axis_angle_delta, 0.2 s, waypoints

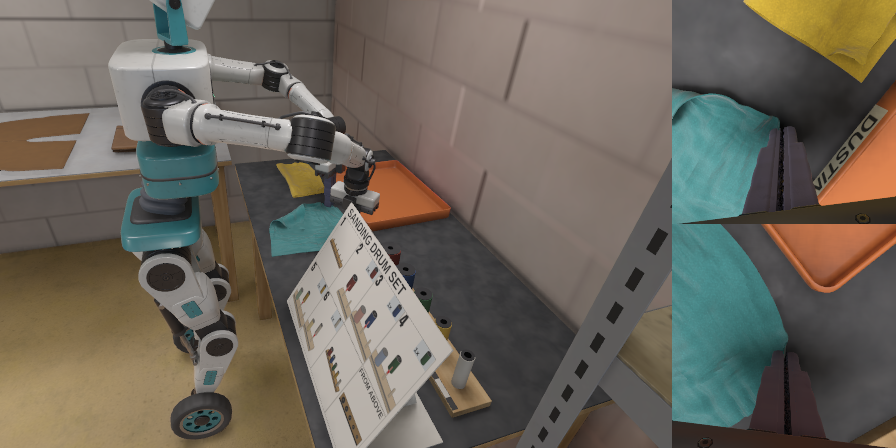R 482 -214 14, -2 2 -100, 72 -69 -3, 2. L 480 2 14, -2 -2 -100, 70 72 -3, 2. Base. Camera 124 -1129 714, 27 79 -55, 96 -29 5

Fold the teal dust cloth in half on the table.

right position: -0.8 0.0 1.9; rotation: 0.38 -0.50 0.78 2.6; gripper: 0.3
left position: -0.8 0.0 1.9; rotation: -0.36 -0.48 -0.80 2.6; gripper: 0.1
base: 0.0 0.0 0.0
